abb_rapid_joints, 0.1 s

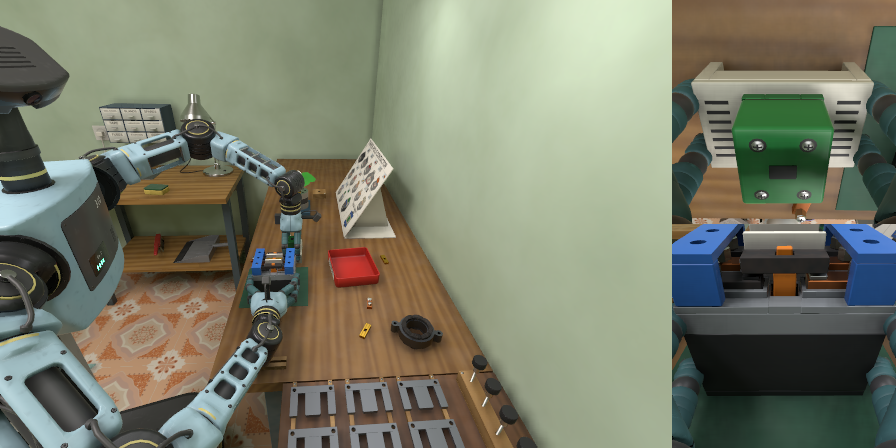R joints 47 50 -81 106 -10 18 153, 449 16 44, 26 96 -13, 96 -26 1, 105, tips 19 -60 131, 19 61 132, -19 60 132, -19 -59 132. L joints 106 32 -122 83 -73 70 -62, 537 181 37, 0 1 -100, -27 -96 -1, 82, tips 19 48 131, 19 -50 131, -19 -50 131, -19 49 131. Torso joints 611. Base. Camera 375 -644 582, 31 82 -48, 94 -34 3
T_ROB_R: MoveAbsJ [47.2,49.9,-80.8,105.8,-10.0,17.9,153.1], vmax, fine, tool0;
T_ROB_R: g_MoveTo 104.6;
T_ROB_R: Set_thumb [19.3,-59.5,131.4];
T_ROB_R: Set_index [18.6,61.3,131.6];
T_ROB_R: Set_middle [-18.6,60.3,131.8];
T_ROB_R: Set_ring [-18.6,-59.5,131.9];
T_ROB_L: MoveAbsJ [106.2,31.9,-121.6,82.7,-72.7,70.3,-61.7], vmax, fine, tool0;
T_ROB_L: g_MoveTo 82.5;
T_ROB_L: Set_thumb [18.6,48.5,131.0];
T_ROB_L: Set_index [18.6,-50.2,131.2];
T_ROB_L: Set_middle [-18.6,-50.0,131.2];
T_ROB_L: Set_ring [-18.6,48.8,131.5];
Set_torso [610.8];
Set_base [0.0,0.0,0.0];

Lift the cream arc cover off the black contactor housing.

T_ROB_R: MoveAbsJ [46.7,49.2,-81.0,104.6,-10.1,18.4,152.7], vmax, fine, tool0;
T_ROB_R: g_MoveTo 89.6;
T_ROB_R: Set_thumb [18.6,-14.9,131.3];
T_ROB_R: Set_index [18.6,-8.4,122.5];
T_ROB_R: Set_middle [-18.6,-8.7,122.3];
T_ROB_R: Set_ring [-18.6,8.0,122.5];
T_ROB_L: MoveAbsJ [105.4,31.6,-121.7,82.2,-73.1,69.6,-61.7], vmax, fine, tool0;
T_ROB_L: g_MoveTo 67.5;
T_ROB_L: Set_thumb [18.6,6.6,123.2];
T_ROB_L: Set_index [18.6,12.1,112.0];
T_ROB_L: Set_middle [-18.6,12.3,112.0];
T_ROB_L: Set_ring [-18.6,-12.2,112.0];
Set_torso [609.9];
Set_base [0.1,0.1,0.0];
